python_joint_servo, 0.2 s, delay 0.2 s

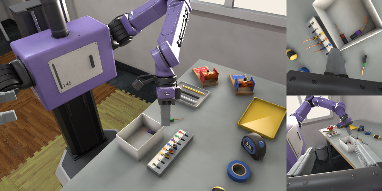R joints 143 132 73 138 126 91 -78, 298 -266 1037, 26 96 -13, 96 -25 9, 94. L joints 135 39 53 111 98 61 -84, 527 95 884, 28 -28 -92, -74 55 -39, 0. Torso joints 577. Camera 917 -266 1452, -62 45 -65, 64 77 -7
right.servo_j([2.487, 2.306, 1.266, 2.416, 2.191, 1.584, -1.362])
right.gripper.move(0.094)
left.servo_j([2.365, 0.680, 0.924, 1.934, 1.709, 1.064, -1.474])
left.gripper.move(0.000)
torso.move(0.577)

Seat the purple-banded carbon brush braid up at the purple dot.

right.servo_j([2.486, 2.307, 1.265, 2.417, 2.190, 1.583, -1.362])
left.servo_j([2.513, 0.410, 0.903, 1.984, 1.610, 1.260, -1.829])
